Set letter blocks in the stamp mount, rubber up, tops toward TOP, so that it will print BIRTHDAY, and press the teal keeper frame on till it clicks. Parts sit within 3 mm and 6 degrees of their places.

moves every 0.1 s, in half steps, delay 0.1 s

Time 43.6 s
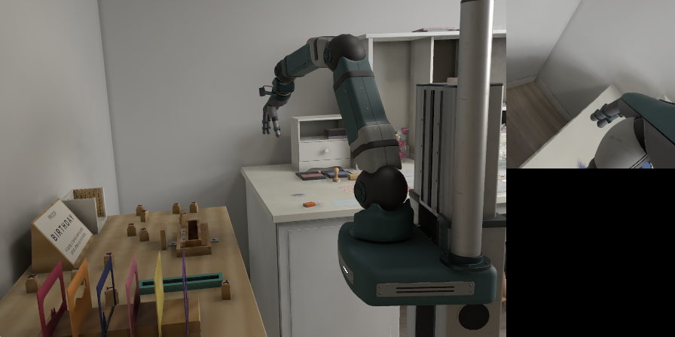C511 R514545644500600500467500594096t515488623i521606624m504606625e556487534

hold
Rm500498500
Ri498500500m500481499
Ri496500500m500456485
Ri495500500m501445462
Rm502459456
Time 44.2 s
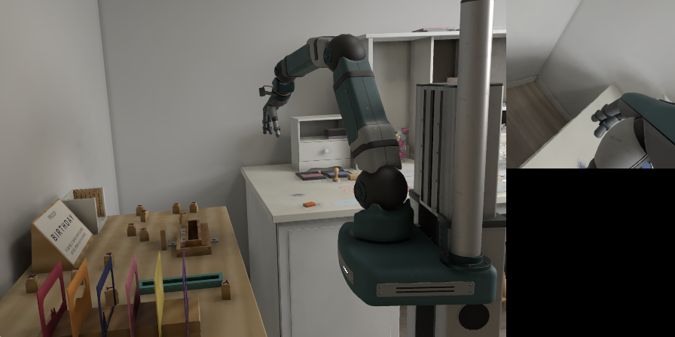C511 R514545644500600500467500594080t515488623i517606624m504561609e556487534

Ri498500500m502483469
hold
Rm500499494
Rm500500496
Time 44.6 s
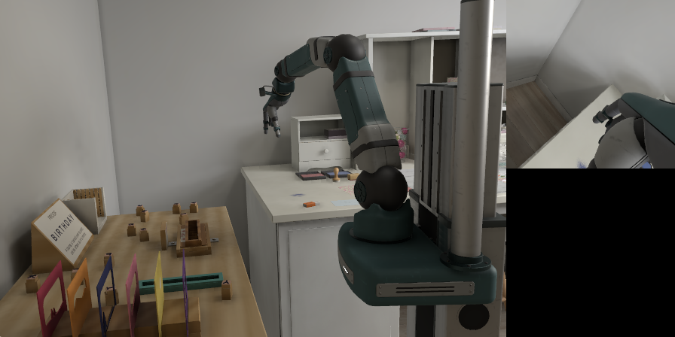C511 R514545644500600500467500594072t515488623i516605624m506544577e556487534

Rm500500497 B500500497
B500500491
B500500481
B500500471
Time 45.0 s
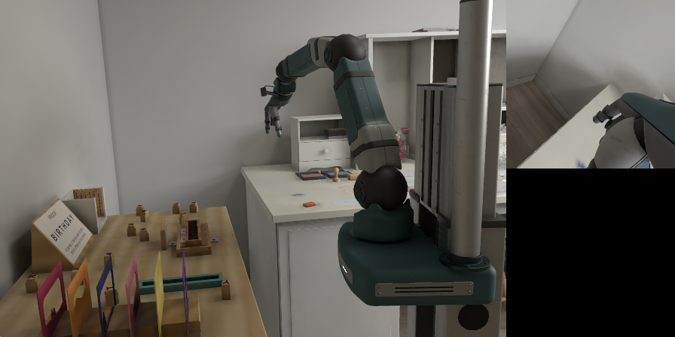C511 R517545646500600500470500595072t515488623i516605624m506544575e557487535

R501500501 B500500462
B500500454
B500500446
R501500499 B500500439
